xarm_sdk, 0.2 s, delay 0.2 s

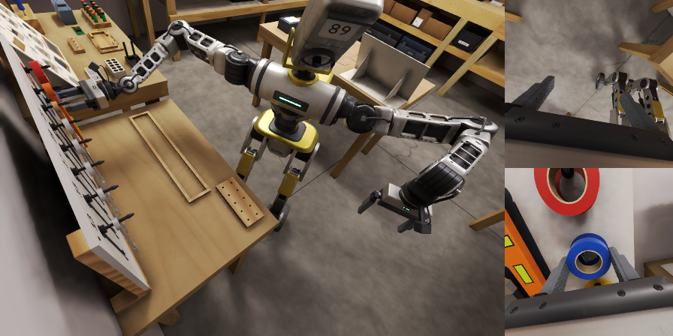R 429 -650 223, 91 -42 0, -42 -91 0, 65. L 286 391 212, 0 0 -100, 0 -100 0, 110. Base. Camera 738 89 760, -60 -15 -79, -43 89 16
right.set_servo_cartesian([428.5, -649.7, 223.4, 34.7, -89.9, 120.2])
right.set_gripper_position(502)
left.set_servo_cartesian([285.6, 391.5, 211.7, 179.9, 0.0, 0.1])
left.set_gripper_position(850)
base.move(0.0, 0.0, 0.0)

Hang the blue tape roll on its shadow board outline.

right.set_servo_cartesian([424.4, -648.6, 223.4, 38.3, -89.9, 116.6])
right.set_gripper_position(641)
base.move(-0.2, 0.0, 0.0)
